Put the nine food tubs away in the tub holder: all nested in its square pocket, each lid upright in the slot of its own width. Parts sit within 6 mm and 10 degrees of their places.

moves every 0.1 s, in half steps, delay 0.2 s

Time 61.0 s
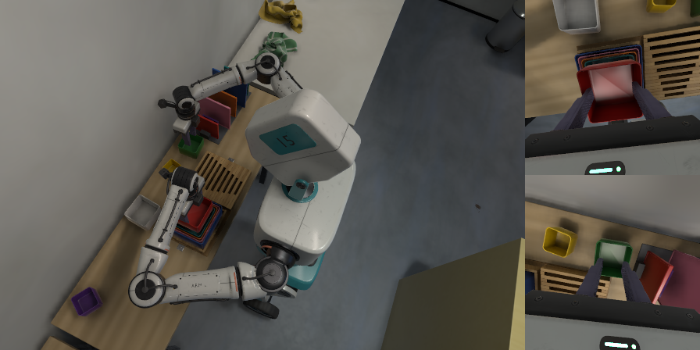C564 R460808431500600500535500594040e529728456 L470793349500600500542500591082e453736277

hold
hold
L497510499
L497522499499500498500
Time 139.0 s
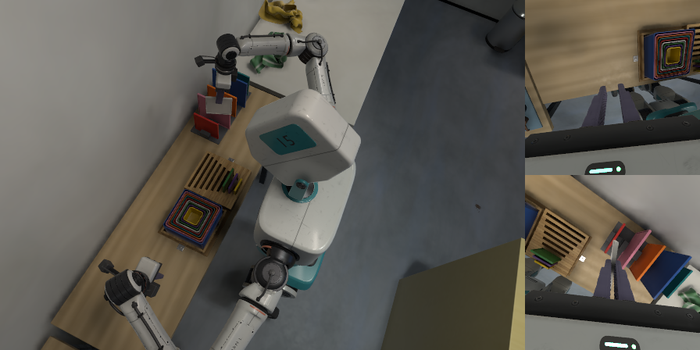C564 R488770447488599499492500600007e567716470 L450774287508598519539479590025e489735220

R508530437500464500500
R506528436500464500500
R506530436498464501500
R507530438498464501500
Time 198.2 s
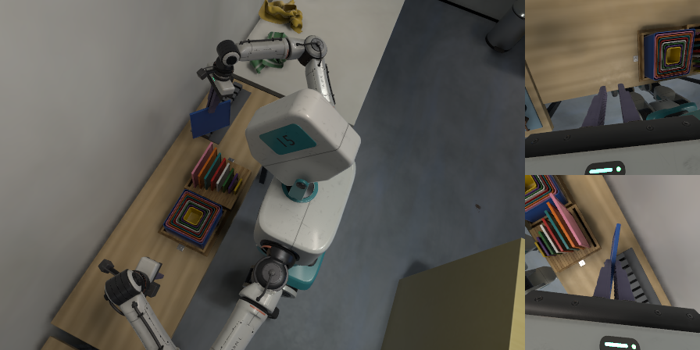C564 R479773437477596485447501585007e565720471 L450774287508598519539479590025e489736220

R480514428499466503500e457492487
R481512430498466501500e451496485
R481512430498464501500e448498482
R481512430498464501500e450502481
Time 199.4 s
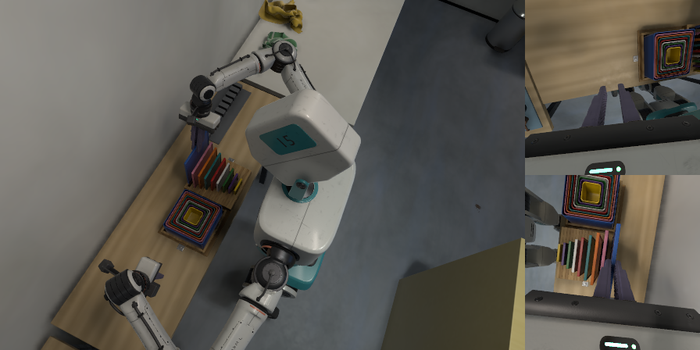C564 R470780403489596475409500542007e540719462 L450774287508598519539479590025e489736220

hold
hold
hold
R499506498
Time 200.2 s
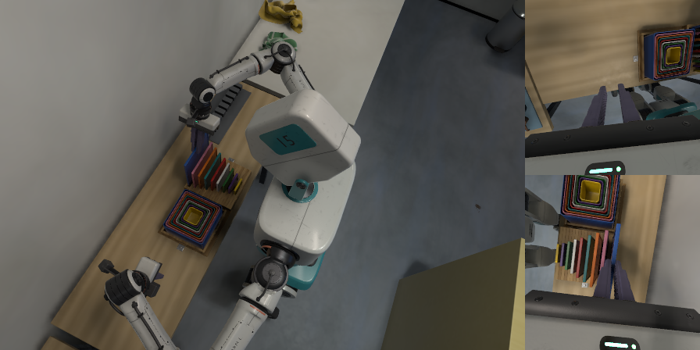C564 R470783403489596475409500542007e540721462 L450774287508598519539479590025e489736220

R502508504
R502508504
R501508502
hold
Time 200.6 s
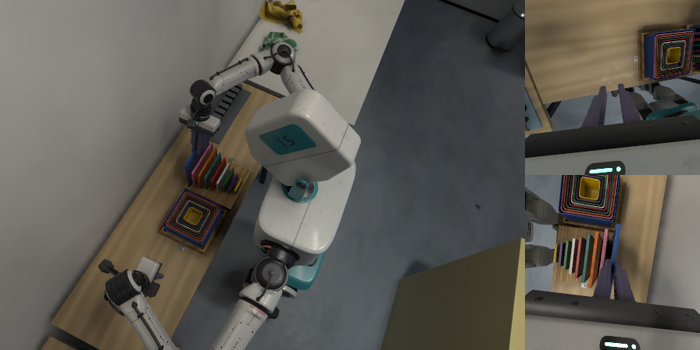C564 R470785403488596475409500542007e540722462 L450774287508598519539479590025e489736220

hold
hold
R499510498502500499500
R498520496504500498500
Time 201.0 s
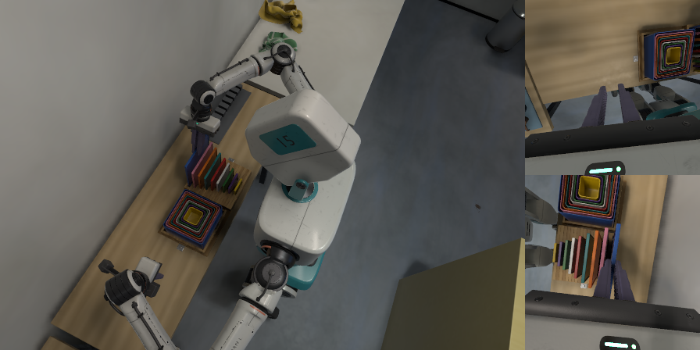C564 R470785403488596475409500542007e540722463 L450774287508598519539479590025e489736220

R498524495503500497500
R497522497501500497510
R497512499502500499504
hold
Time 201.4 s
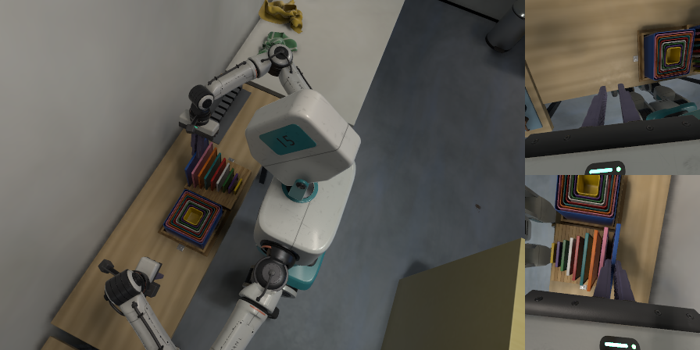C564 R469790403490597476409501542007e538724461 L450774287508598519539479590025e489736220

hold
hold
hold
hold
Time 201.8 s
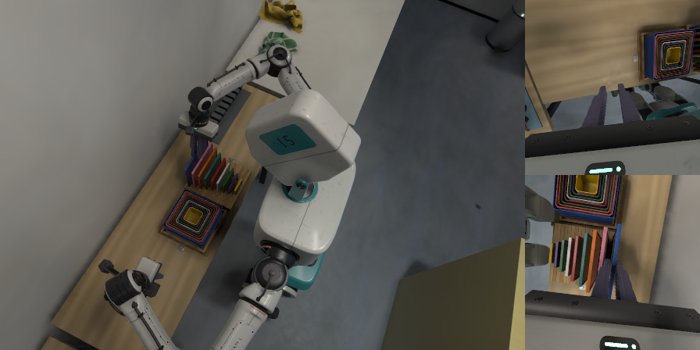C564 R469791403490597477409501542011e537724461 L450774287508598519539479590025e489736220

hold
R500486500 L500500500500500500540
R500472500 L500500500500500500540
R502464504e506480499 L500500500500500500540
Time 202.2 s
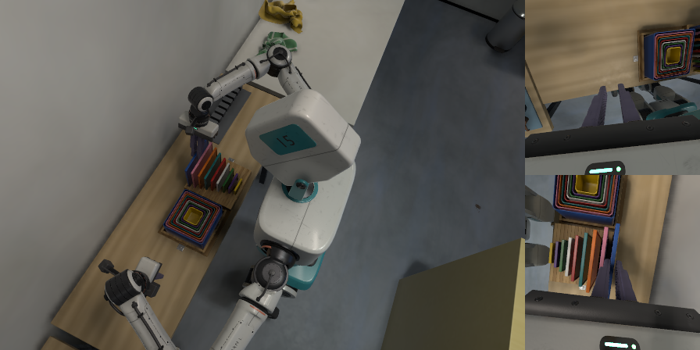C564 R469789403490597477409501542011e538723461 L450774287508598519539479590025e489736220

R508464512e512480503 L500500500500500500540
R514464531e525486511 L500500500500500500540
R522466547500500500540e540492519 L500500500500500500540
R529460564500500500540e550494523 L500500500500500500540
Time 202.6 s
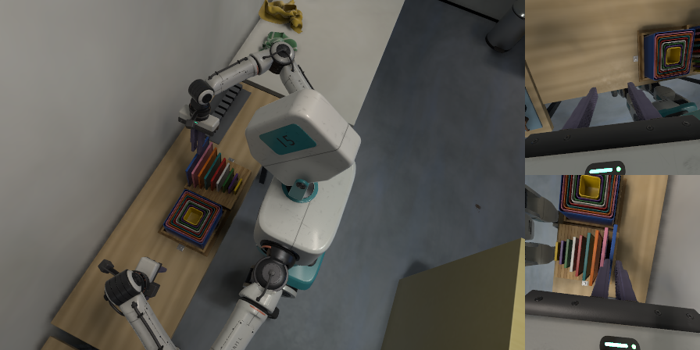C564 R471781406490597477409501542011e541719462 L450774287508598519539479590065e489735220

R534456570499500498540e555496523 L500500500500500500540
R531458567499500498540e548496518 L500500500500500500523
R527464558500500500540
R520474544502500499540
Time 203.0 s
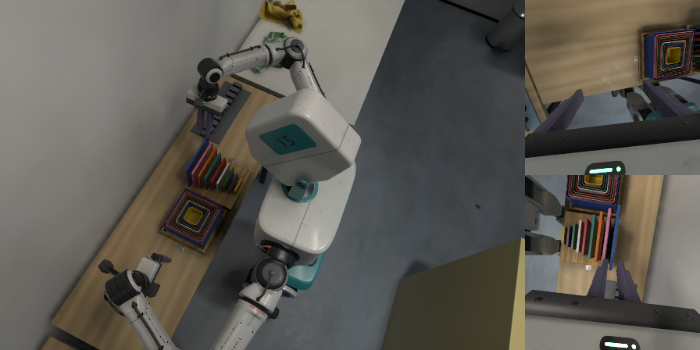C564 R478772421490597476409501542041e552718467 L450774287508598519539479590128e489736220

R514484526502500499540
R506492513500500500540
R502498504499500498540 L500500500
R500500500501500497534
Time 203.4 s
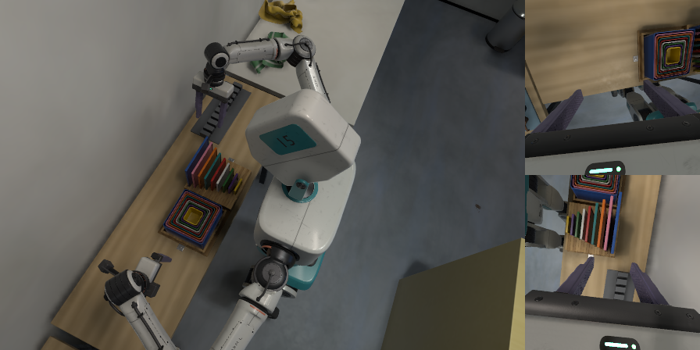C564 R481768427490597477409500542095e557718469 L450774287508598519539479590128e489736220

hold
hold
hold
hold
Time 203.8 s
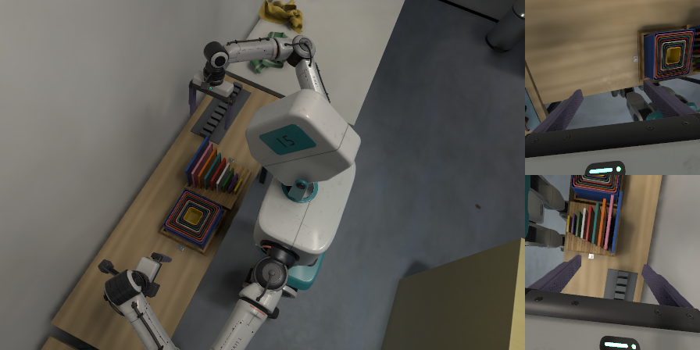C564 R481768427491597477409501542128e556718468 L450774287508598519539479590128e489736220

hold
hold
hold
hold
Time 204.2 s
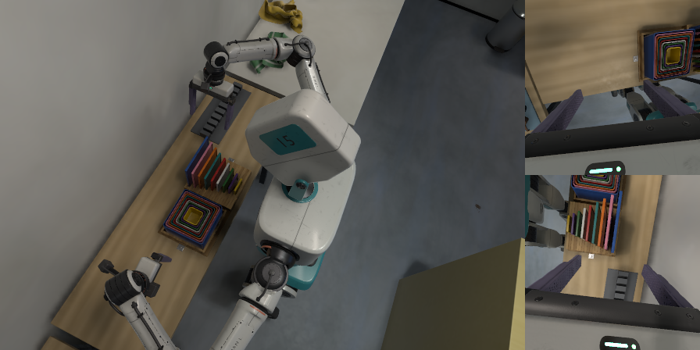C564 R481768427491597477409501542128e556718468 L450774287508598519539479590128e489736220

hold
hold
hold
hold
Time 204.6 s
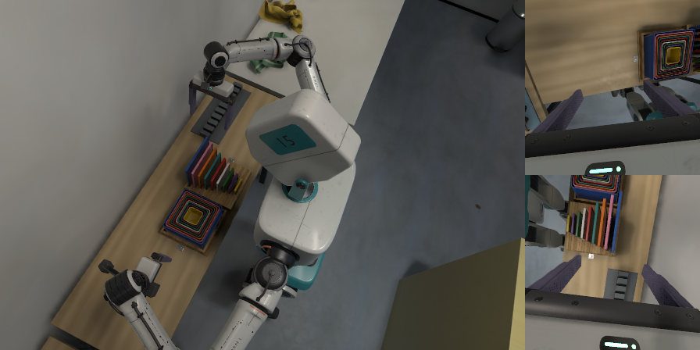C564 R481768427491597477409501542128e556718468 L450774287508598519539479590128e489736220

hold
hold
hold
hold
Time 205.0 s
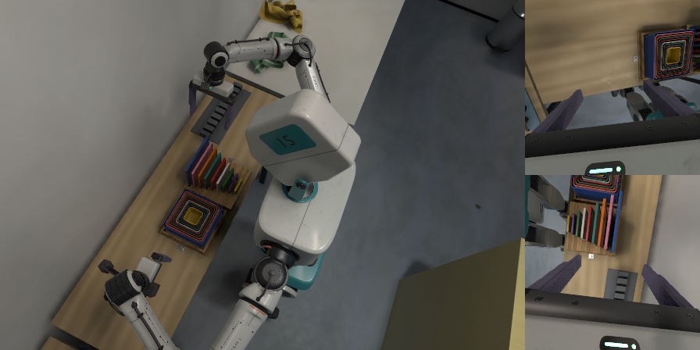C564 R481768427491597477409501542128e556718468 L450774287508598519539479590128e489736220

done
